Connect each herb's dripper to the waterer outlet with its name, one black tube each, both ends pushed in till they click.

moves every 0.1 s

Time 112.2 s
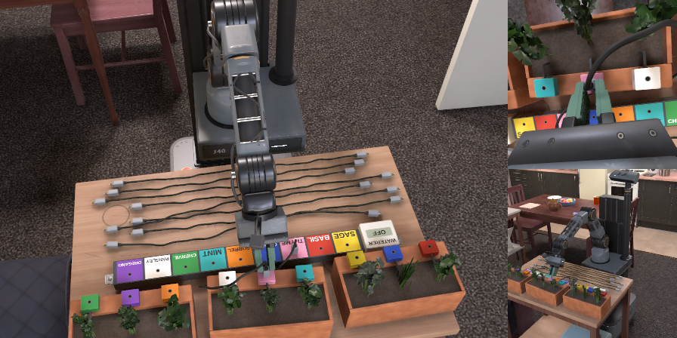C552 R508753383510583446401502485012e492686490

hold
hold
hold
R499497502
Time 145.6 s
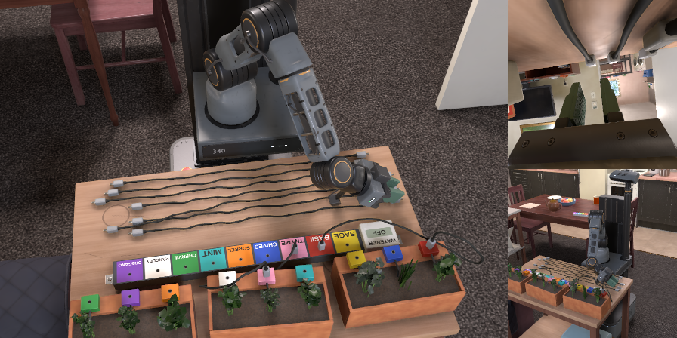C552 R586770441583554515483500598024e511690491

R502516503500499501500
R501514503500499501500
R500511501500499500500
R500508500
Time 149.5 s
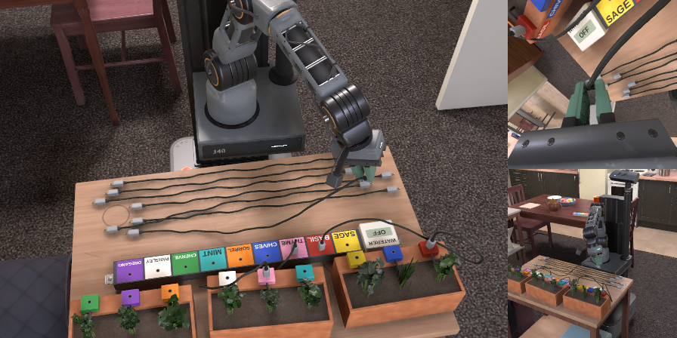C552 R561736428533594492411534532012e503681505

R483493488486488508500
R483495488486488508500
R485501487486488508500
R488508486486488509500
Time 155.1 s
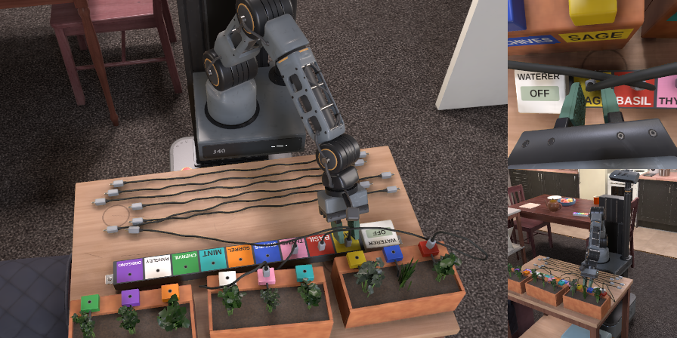C552 R554771410514585449404499472024e508685498

R499488504
R497480508
R495473510501499501500
R492466512503498503500
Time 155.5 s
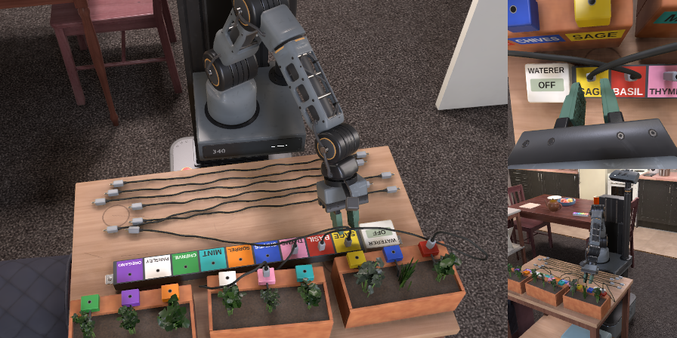C552 R552763413514585449404499471024e505682503

R489460514505496505500
R484457515508494508500
R479458514510493510500
R473462512512492512500
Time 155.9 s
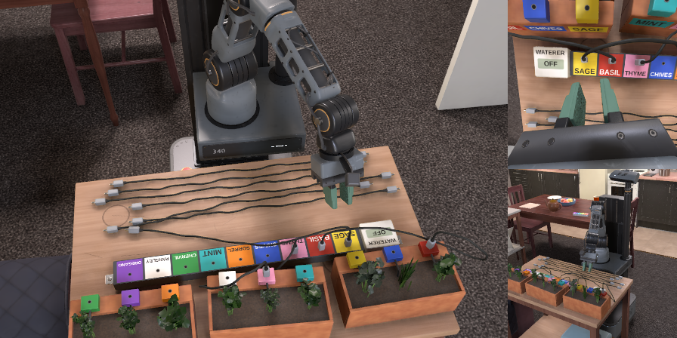C552 R547748418510590457407494465024e500678510

R467467510513491513500
R461474507513491513500
R456482505512491512500
R453490502512492512500
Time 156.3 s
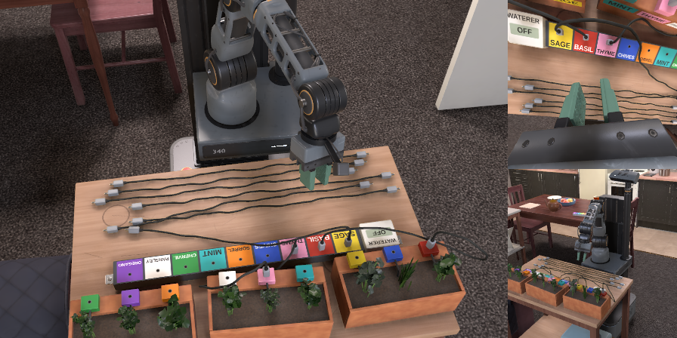C552 R531735422497597476415485450024e497677511

R451497500512492513500
R450502498513491513500
R450505498513491513500
R450507497512491513496
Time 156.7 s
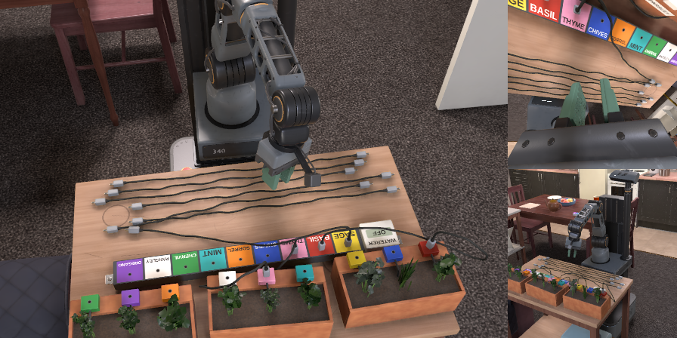C552 R511734422482598492425481437024e495678507

R451507498512491513500
R451508498512492513500
R451510498512492513500
R452511498512491513500
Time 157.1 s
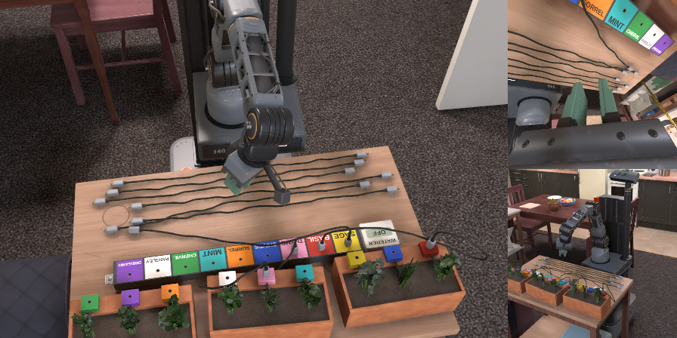C552 R491738422466594506437481425020e492680502

R452512499512491513500
R453513498512491513500
R453514498512491513500
R453516499512491513500
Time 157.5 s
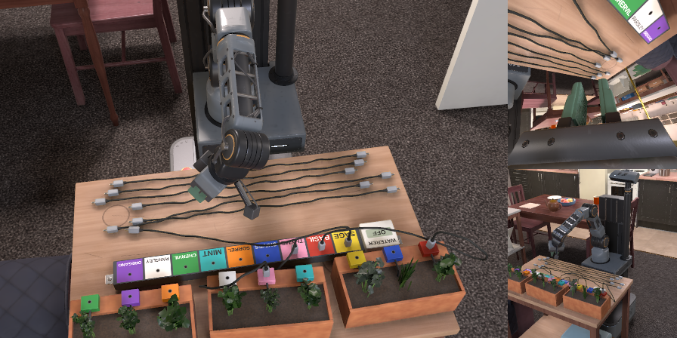C552 R471743421448584516451486414020e490683496

R453518500512491513500
R454520500512491513500
R456523500512491513500
R459526500511492512500
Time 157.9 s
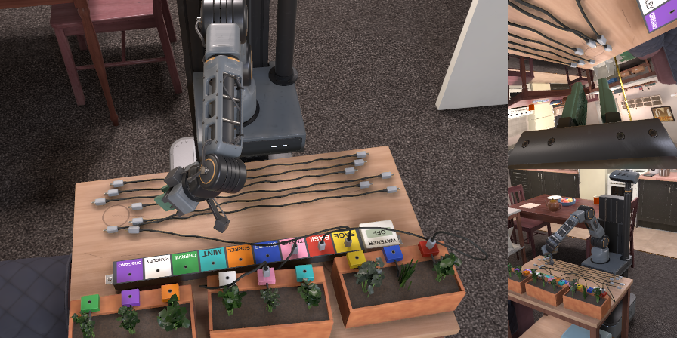C552 R452751422432570522464494407020e487686491

R462529501509493510500
R468529502506495507500
R476527502503497504500
R483523502
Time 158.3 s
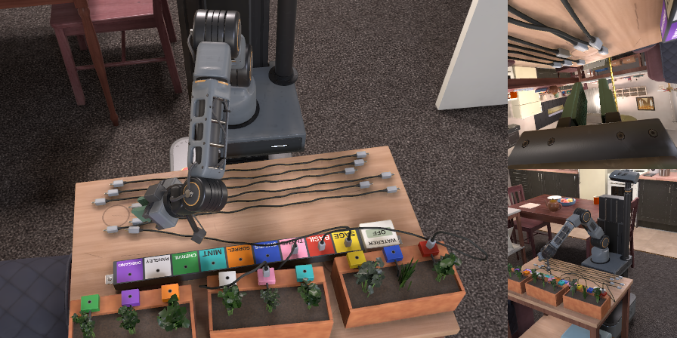C552 R439762423424561523471500404020e483690485

R489518502
R494511501
hold
R500501500
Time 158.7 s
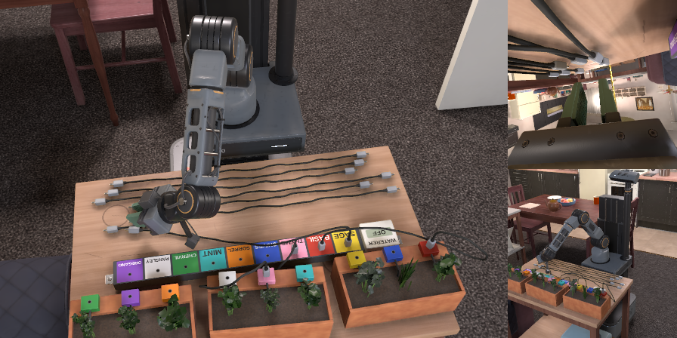C552 R436767423424560523471500404020e481691483

hold
hold
R498505497501501502504
R495510495502502504500
R495514495502503505500
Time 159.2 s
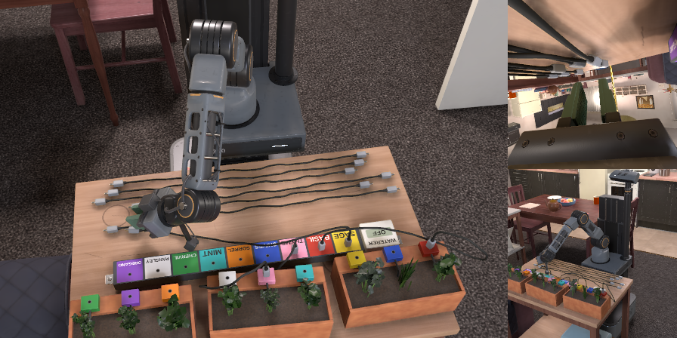C552 R435769422422558525470501405020e481694480

R496513496501503505500
R498511497
R499509498
R499506499
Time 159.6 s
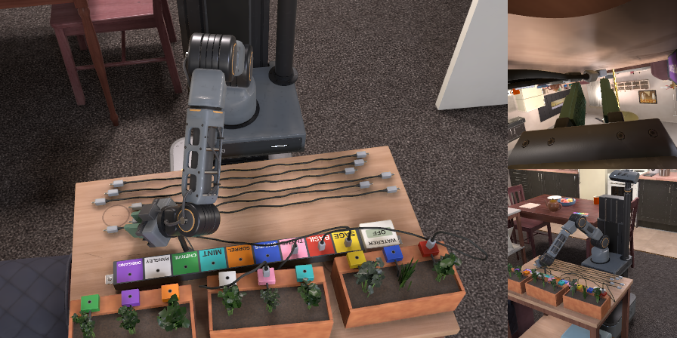C552 R434774421421554528467500406024e481698476

R499504498
R499503498
R500503499
R500503500
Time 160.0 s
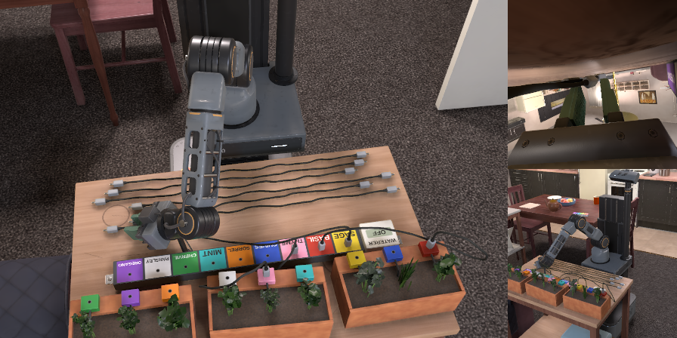C552 R434776420421554528467500405024e480699475

R500503500
hold
R500501500
R500501500500500500476
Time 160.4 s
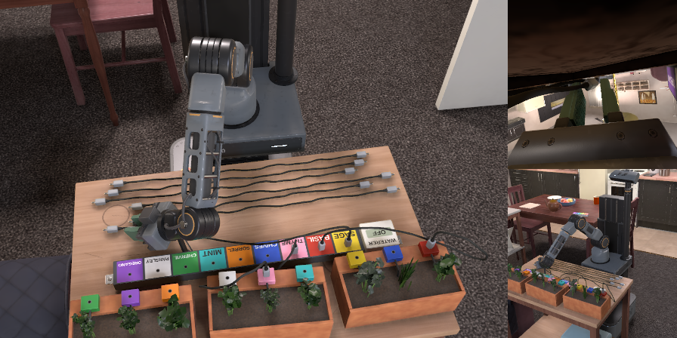C552 R434776420421554528467500405024e480699475

hold
hold
hold
hold
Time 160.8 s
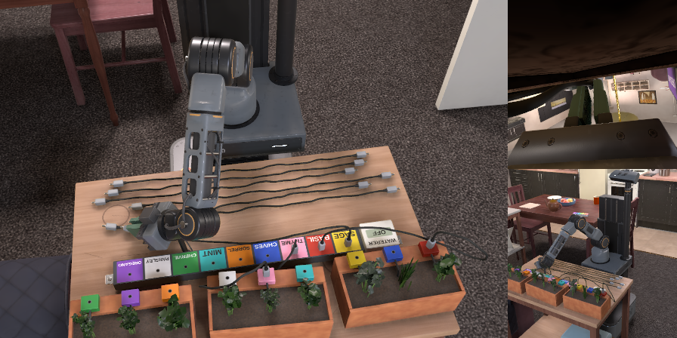C552 R434776420421554528467500405006e480699475

hold
hold
hold
hold
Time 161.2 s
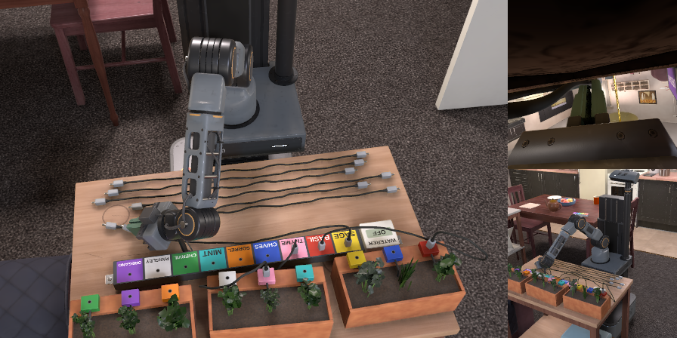C552 R434776420421554528467500405003e481699475

R500500500
R500499500
R499497498500497498500
R499496495500493496500
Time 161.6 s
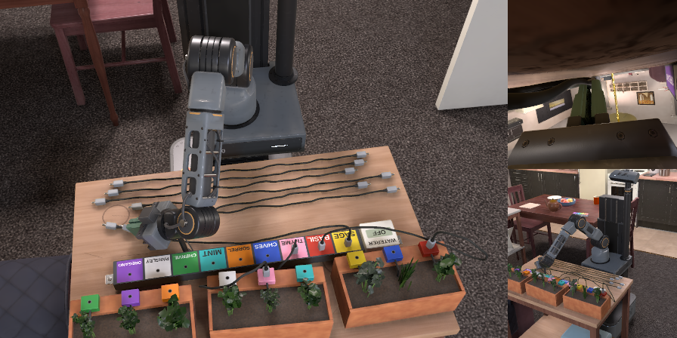C552 R433776420421555525470501405003e480699476

R498496493499489494500
R497498491498487493500
R497501490498486493500
R497504490499487493500
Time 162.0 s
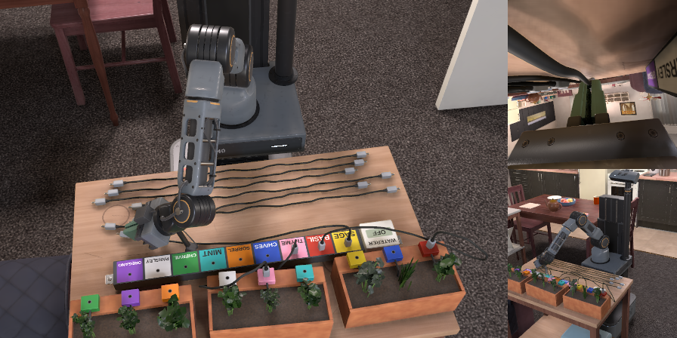C552 R432776416423563510488501401003e480695480

R498506492499489494500
R499506496499492495515
R500504498500495497500
hold
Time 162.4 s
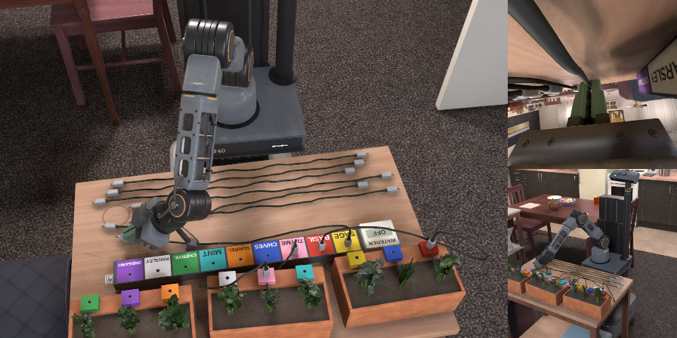C552 R432777415427568502498501400003e479693482

hold
hold
hold
R500499501
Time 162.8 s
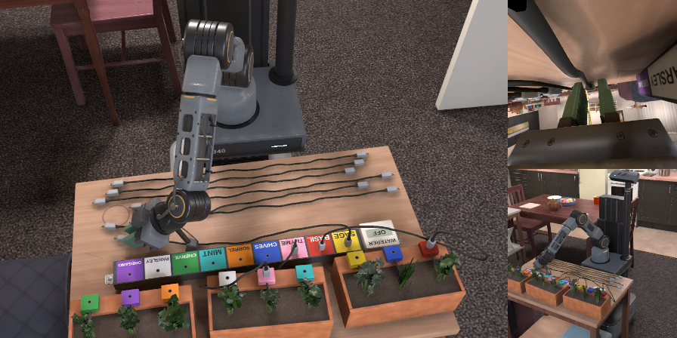C552 R432777414427568502498501400018e479693481

R500495500
R500489500499500502506
R500483501499500507500
R500480503500500512500
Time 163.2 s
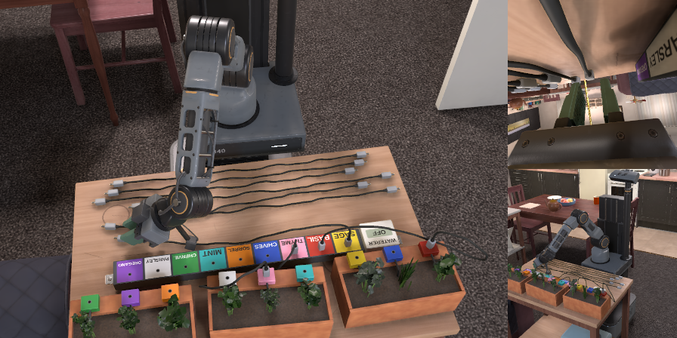C552 R432772415423563501498500400024e480692483

R500482503501500512500
R499485503500500509500
R499492502500500505500
hold
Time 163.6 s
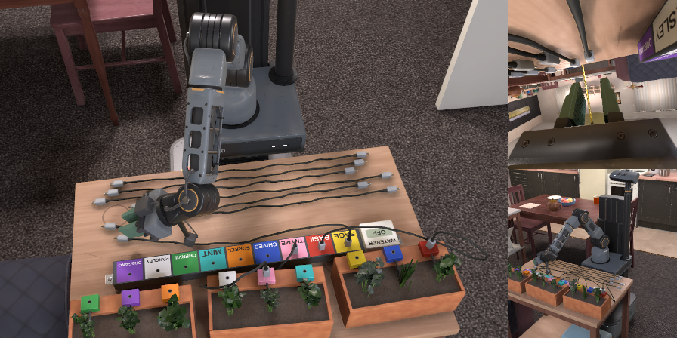C552 R432767416416554501498500400024e481691484

hold
hold
R497504500500501500500
R494508500
R492512499500501500500
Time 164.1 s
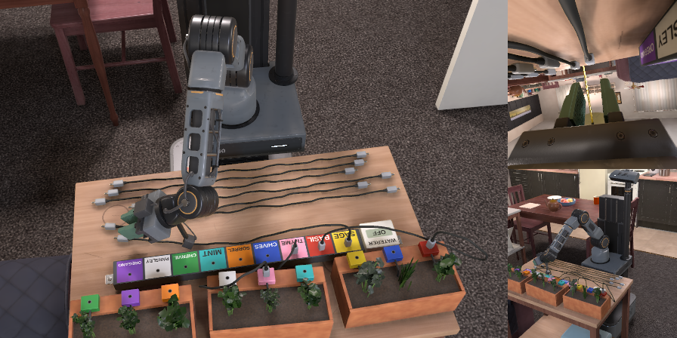C552 R431769416416554502498501400024e481692483

R493513499500501499500
R494513500500502499500
R496512500
R498510500
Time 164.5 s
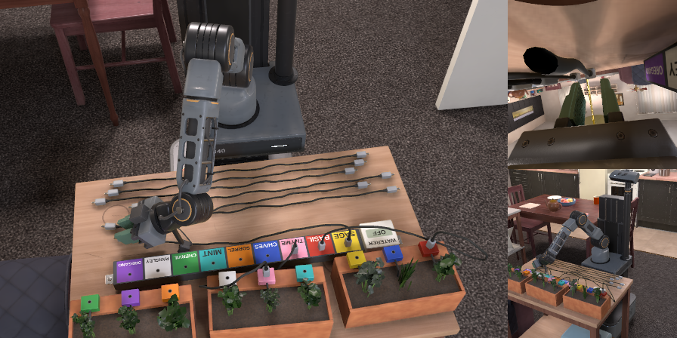C552 R428774416416555504496500400024e479694480

R499508499
R500507500
R500507500
hold
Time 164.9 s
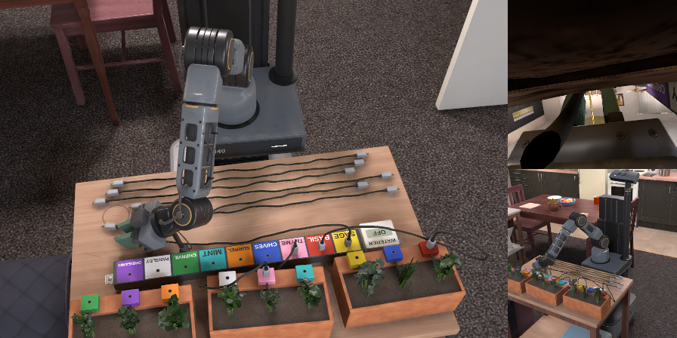C552 R428777416416555504496500400024e479696479

hold
R500502500500500500475
hold
hold
hold
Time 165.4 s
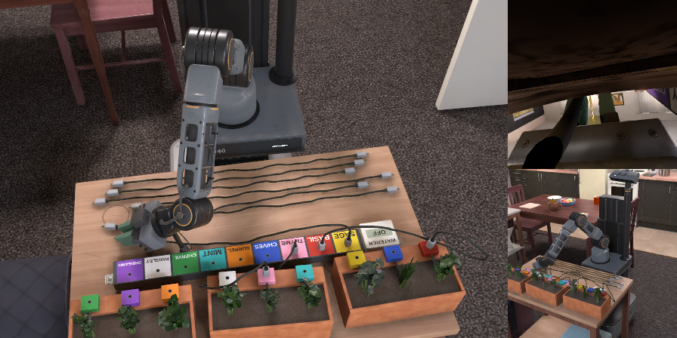C552 R428777416416554504495500400013e479696478

hold
hold
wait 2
R502496499
R505488499
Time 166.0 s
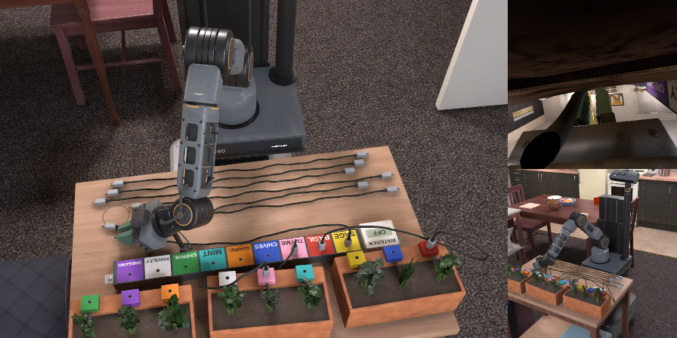C552 R428776415416555504496500400012e479696479

R509478500499500499500
R513472500499501498500
R518466500497503496500
R523462500495505493500
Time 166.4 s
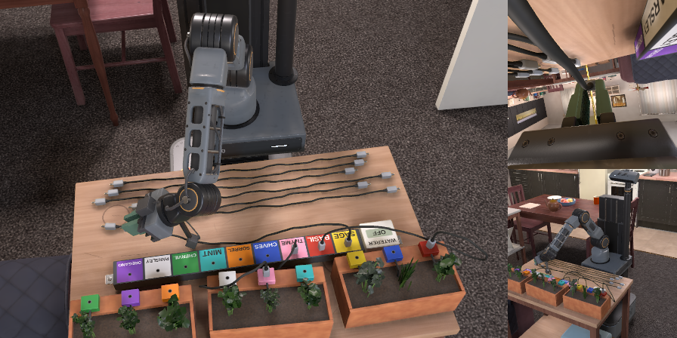C552 R435764415419558504493497400012e482691484

R528460501493507490500
R531461501492508487500
R535464501491509486500
R536466501491509486500
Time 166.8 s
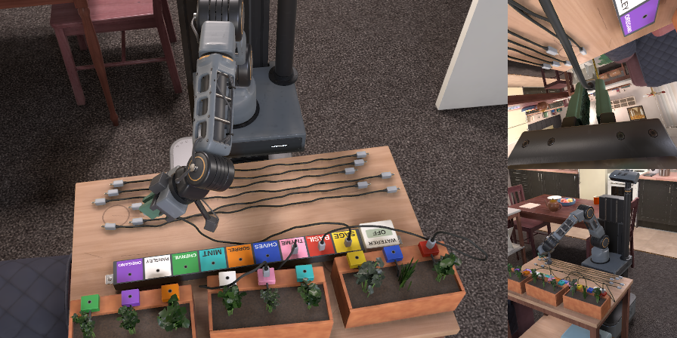C552 R448748416431572505480488403012e485685493

R539469501491509486500
R540471502491509485500
R542474502490509485500
R542477502490509486500
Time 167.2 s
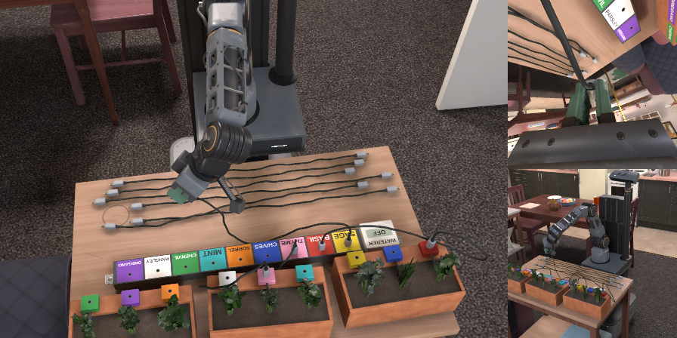C552 R465736416448585501465480409012e488681499

R543478501491510486500
R544479500491510485500
R545482499491509485500
R546484498490509486500
